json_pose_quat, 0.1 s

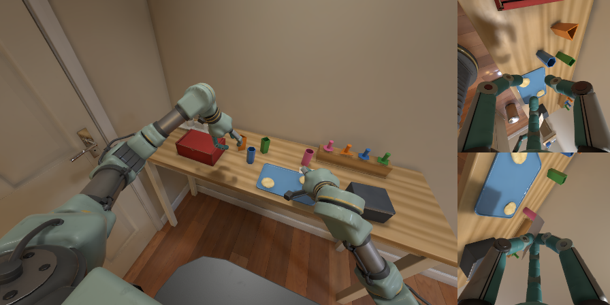R 571 -65 184, 85 12 -51, 50 7 86, 0, tips 0 -8 147, 6 4 146, -6 5 146. L 618 239 194, 39 -29 -88, 90 34 28, 42, tips 0 29 147, 25 -15 147, -25 -14 147. Base. Head 23 41. Camera 104 35 627, 69 29 -66, 39 -92 0
{"right": {"position": [0.571, -0.065, 0.184], "rotation": [0.326, 0.570, 0.654, 0.375], "gripper": 0.000, "thumb": [0.000, -0.008, 0.147], "index": [0.006, 0.004, 0.146], "middle": [-0.006, 0.005, 0.146]}, "left": {"position": [0.618, 0.239, 0.194], "rotation": [0.248, 0.573, 0.781, -0.002], "gripper": 0.042, "thumb": [0.000, 0.029, 0.147], "index": [0.025, -0.015, 0.147], "middle": [-0.025, -0.014, 0.147]}, "base": [0.000, 0.000, 0.000], "head": [0.402, 0.719]}

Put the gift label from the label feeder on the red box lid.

{"right": {"position": [0.576, 0.026, 0.184], "rotation": [0.324, 0.550, 0.660, 0.396], "thumb": [0.000, -0.001, 0.143], "index": [-0.001, -0.001, 0.141], "middle": [0.002, 0.000, 0.141]}, "left": {"position": [0.631, 0.227, 0.196], "rotation": [0.183, 0.628, 0.756, 0.020], "thumb": [0.000, 0.030, 0.147]}}
